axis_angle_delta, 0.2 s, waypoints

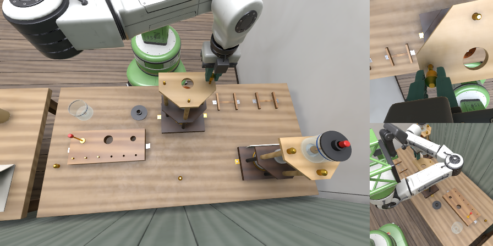R 629 323 1087, 0 0 -100, 13 -99 0, 18. Base. Camera 948 225 1541, -31 4 -95, -7 100 7

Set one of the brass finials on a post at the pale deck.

position: 0.2 0.0 -2.4; rotation: 0.25 0.14 0.96 0.2; gripper: 0.0
base: 0.0 0.0 0.0
